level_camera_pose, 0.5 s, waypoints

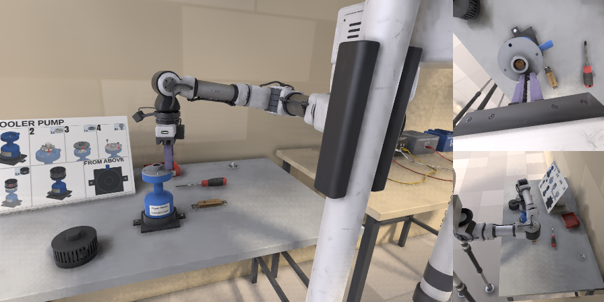R -157 258 667, 0 100 0, -8 0 100, 8. Base. Camera 441, 1 31 95, 100 -4 0
R461565417500600500492500600008 B500500500

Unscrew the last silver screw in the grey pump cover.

R461565417500600500491500600023
